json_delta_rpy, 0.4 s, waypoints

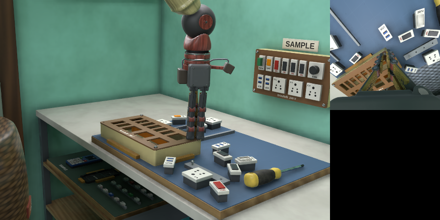R 610 77 83, 1 0 -100, -13 -99 0, 8. Camera 304 -818 380, 24 94 -25, 97 -24 2

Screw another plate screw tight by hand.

{"arm": {"position": {"x": 0.5, "y": 2.0, "z": 0.0}, "rotation": {"roll": 0.1, "pitch": -0.3, "yaw": -12.5}, "grip": 0.04}}
